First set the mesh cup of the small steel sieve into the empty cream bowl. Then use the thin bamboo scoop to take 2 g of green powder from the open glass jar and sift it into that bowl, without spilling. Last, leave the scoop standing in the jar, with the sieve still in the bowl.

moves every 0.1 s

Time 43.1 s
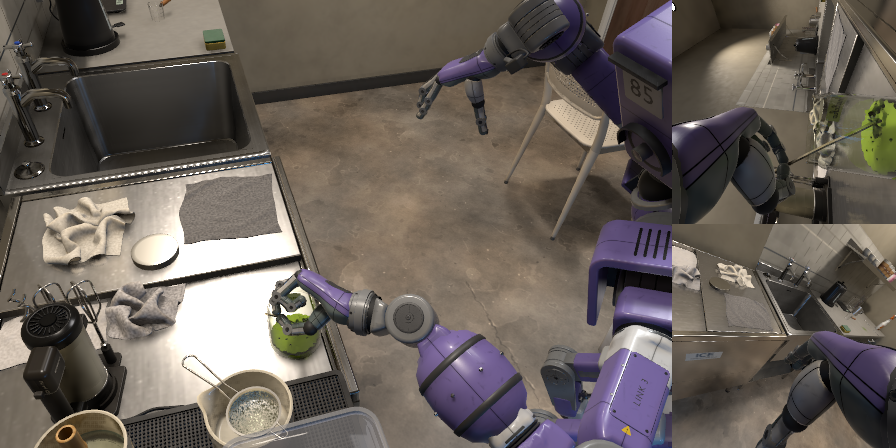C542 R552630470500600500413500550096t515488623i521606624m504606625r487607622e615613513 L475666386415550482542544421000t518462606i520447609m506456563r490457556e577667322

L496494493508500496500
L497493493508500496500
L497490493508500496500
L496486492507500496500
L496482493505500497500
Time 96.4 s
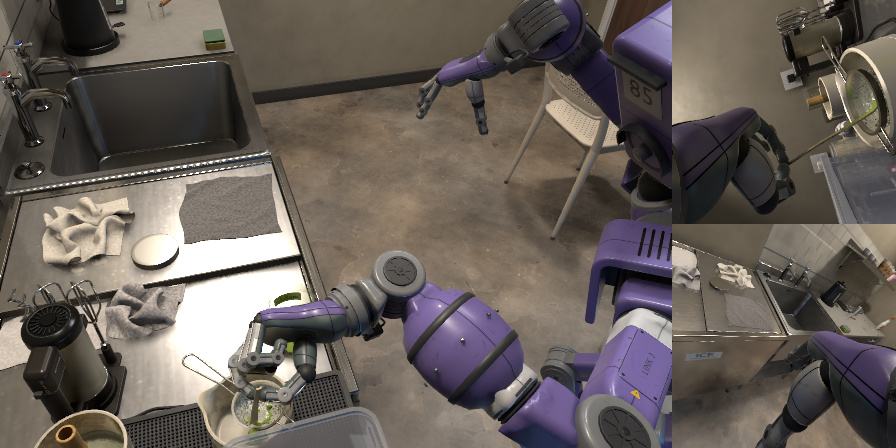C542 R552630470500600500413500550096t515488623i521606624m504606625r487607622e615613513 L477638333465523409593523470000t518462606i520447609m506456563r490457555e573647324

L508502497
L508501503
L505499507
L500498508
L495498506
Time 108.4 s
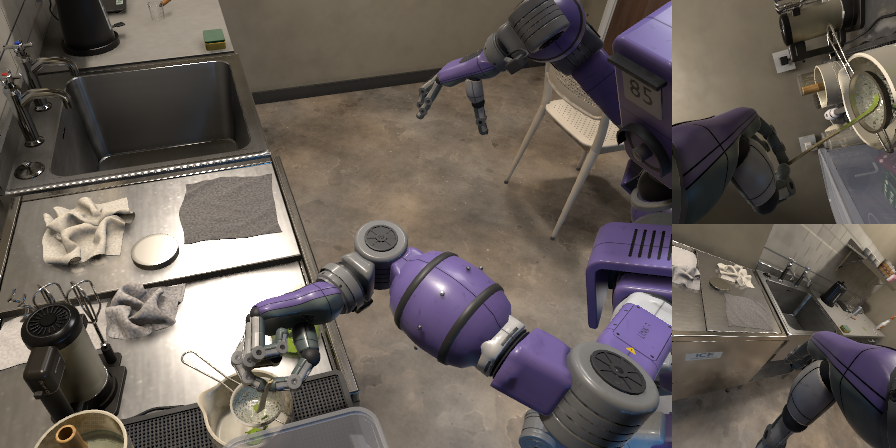C542 R552630470500600500413500550096t515488623i521606624m504606625r487607622e615613513 L480636335483530406597521489000t518462606i520447609m506456563r490457555e569632331

hold
hold
L501503500
L502506499
L502508499
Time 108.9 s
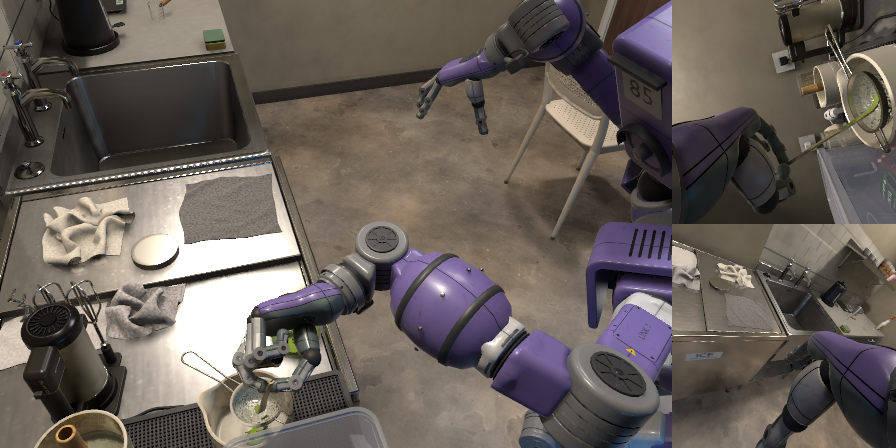C542 R552630470500600500413500550096t515488623i521606624m504606625r487607622e615613513 L481637335483530406597521489000t518462606i520447609m506456563r490457555e570633330

L502507498
L501504496
L500501493
L502498492
L505495494
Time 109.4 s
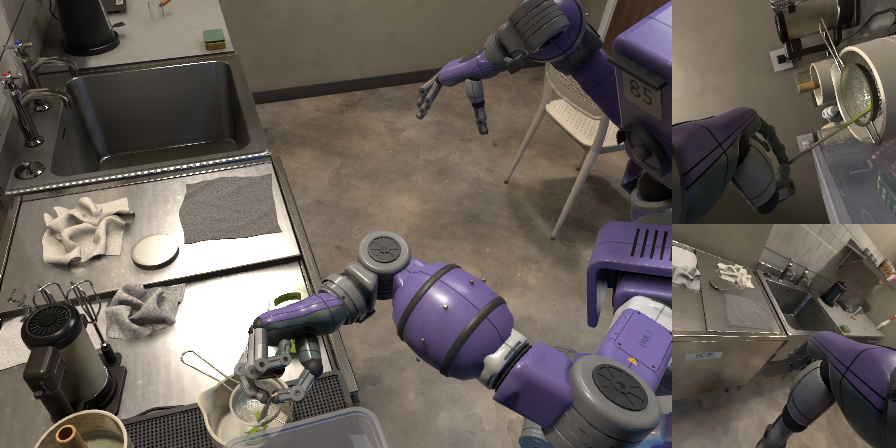C542 R552630470500600500413500550096t515488623i521606624m504606625r487607622e615613513 L481639333483530406597521489000t518462606i520447609m506456563r490457555e570636328

L508494499
L507495504
L503500507
L499505508
L494507505
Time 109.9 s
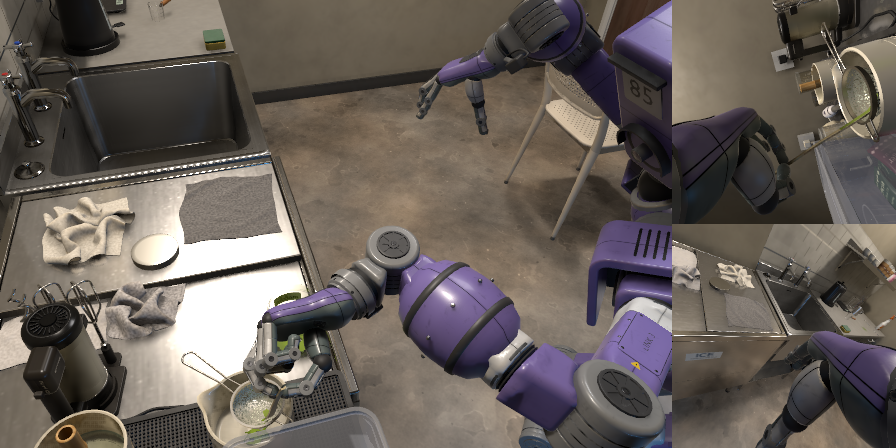C542 R552630470500600500413500550096t515488623i521606624m504606625r487607622e615613513 L483638334483530406597521489000t518462606i520447609m506456563r490457555e571636328

L492505501
L493502496
L497500493
L501498492
L505495494
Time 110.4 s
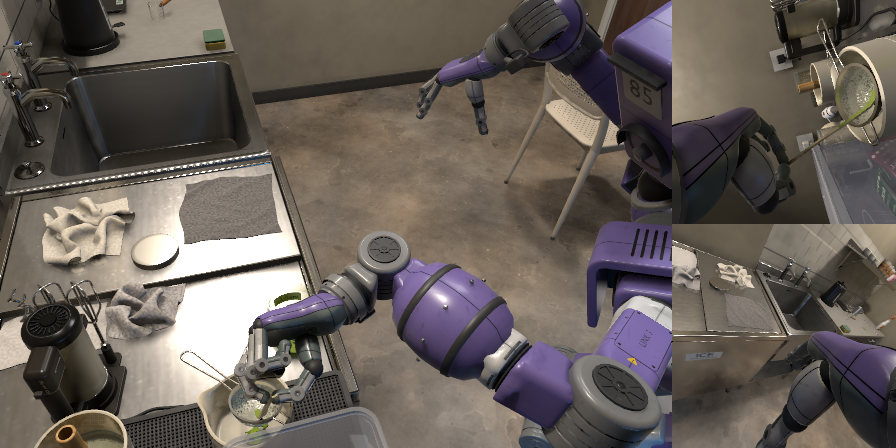C542 R552630470500600500413500550096t515488623i521606624m504606625r487607622e615613513 L481639333483530406597521489000t518462606i520447609m506456563r490457555e570636329

L508494499
L508495504
L503500508
L498505509
L493507506
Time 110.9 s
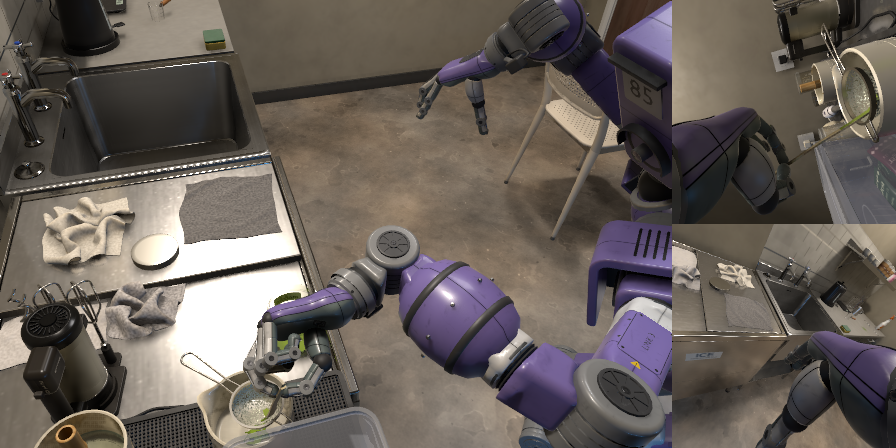C542 R552630470500600500413500550096t515488623i521606624m504606625r487607622e615613513 L483638335483530406597521489000t518462606i520447609m506456563r490457555e571635328

L492505501
L493502496
L496501493
L501499493
L506497495
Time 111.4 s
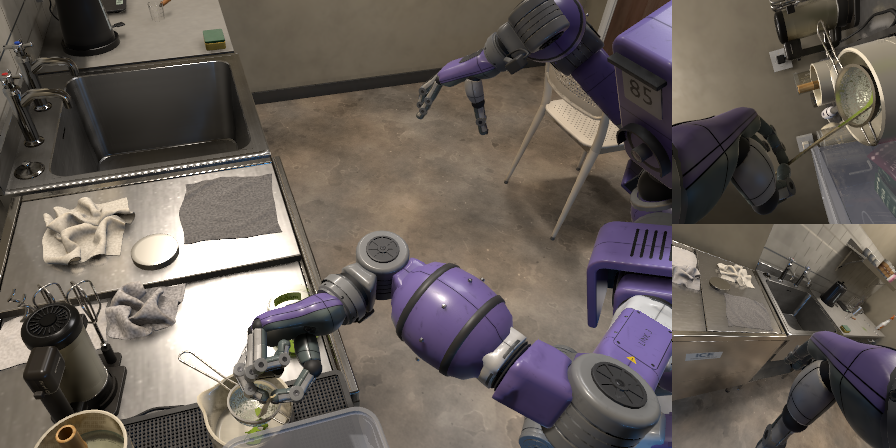C542 R552630470500600500413500550096t515488623i521606624m504606625r487607622e615613513 L481639333483530406597521489000t518462606i520447609m506456563r490457555e570635329

L508497499
L507498504
L502500507
L498501508
L494502505
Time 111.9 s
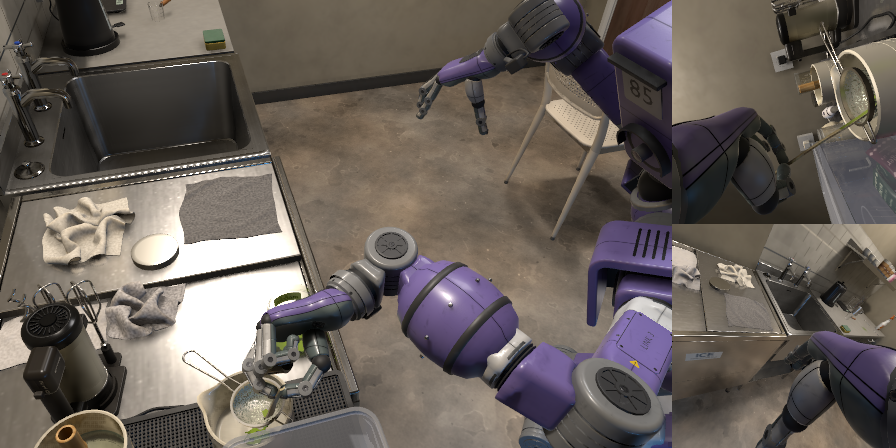C542 R552630470500600500413500550096t515488623i521606624m504606625r487607622e615613513 L483638335483530406597521489000t518462606i520447609m506456563r490457555e571635329

L493502502
L495498500
L498495499
L500493500
L500494500
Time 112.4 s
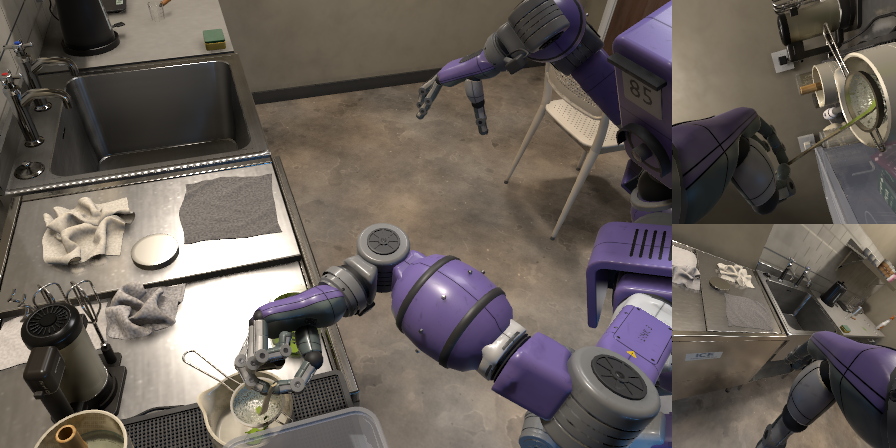C542 R552630470500600500413500550096t515488623i521606624m504606625r487607622e615613513 L481637335483530406597521489000t518462606i520447609m506456563r490457555e570633330

L500496500
hold
hold
hold
L499502502497500498500
L499504505495500497500
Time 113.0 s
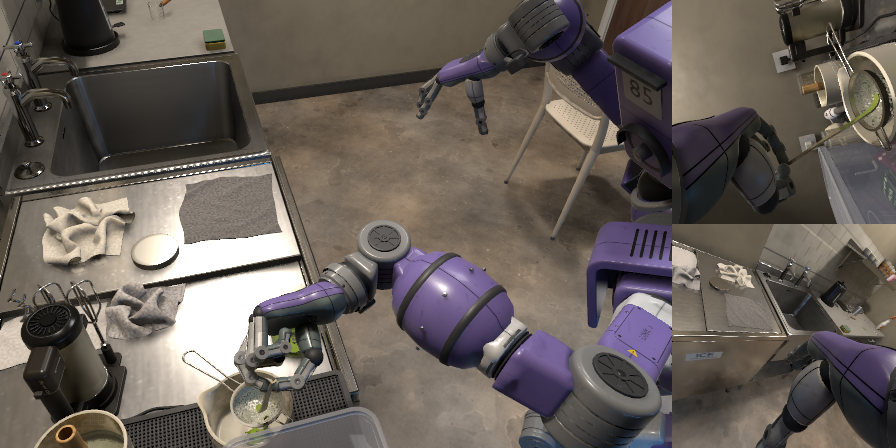C542 R553630470500600500413500550096t515488623i521606624m504606625r487607622e615613513 L481636335484529406597520489000t518462606i520447609m506456563r490457555e570632331

L499505506494500496500
L499505505494500496500
L499504501
L499503497
L501502495
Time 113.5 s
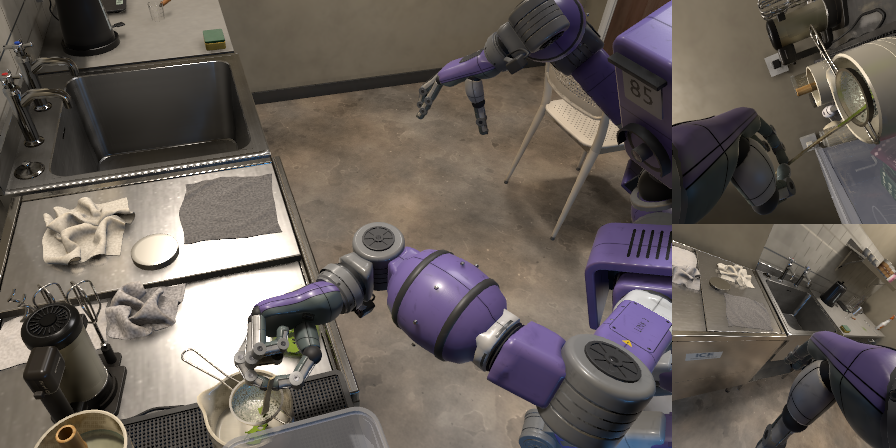C542 R553630470500600500413500550096t515488623i521606624m504606625r487607622e615613513 L481638337485523404598514488000t518462606i520447609m506456563r490457555e569631332

L503500496
L504499500
L504498503
L502498504
L499499504
